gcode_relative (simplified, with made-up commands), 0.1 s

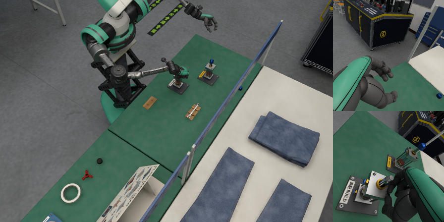R 524 45 127, -1 -1 -100, 26 97 -1, 0, tips 17 34 106, 19 55 107, 6 43 69, -10 40 61, -21 39 55. L 524 453 271, 70 -26 -67, -34 -94 1, 30, tips 15 -24 124, 24 -69 125, 6 -70 125, -10 -40 66, -21 -40 59. Base. Camera 1119 -1020 1574, -30 46 -84, 82 57 2

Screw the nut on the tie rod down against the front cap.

T1 G91 G1 X-0.3 Y-0.3 Z-0.3 A0.0 B0.0 C-8.2 S0.0
T2 G91 G1 X0.0 Y0.0 Z0.0 A0.0 B0.0 C0.0 S30.3
